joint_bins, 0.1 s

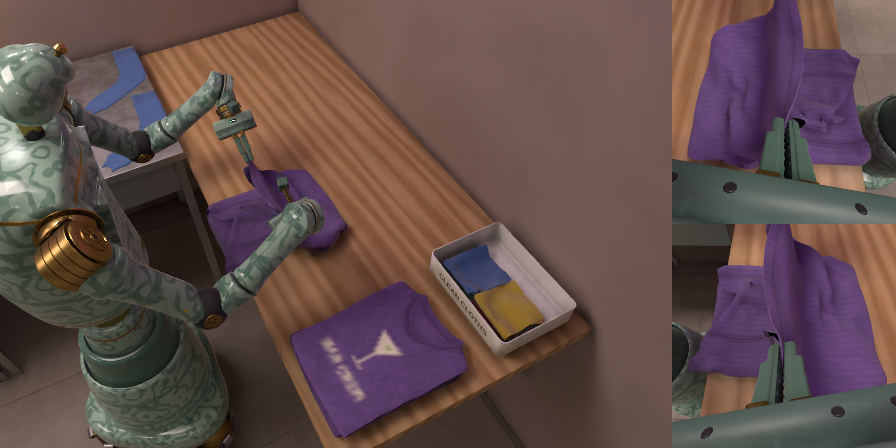R joints 37 9 -7 94 111 -135 -24, 500 -107 951, 0 71 -70, 97 16 17, 4. L joints 35 15 -5 96 115 -134 -24, 495 143 952, 2 -72 -70, -98 13 -17, 3. Torso joints 340. Base. Camera 248 -984 1984, 26 59 -77, 89 -45 -3

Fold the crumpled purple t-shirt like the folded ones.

123 127 129 134 125 129 125 0 122 127 130 134 124 130 125 4 128 128 128 128
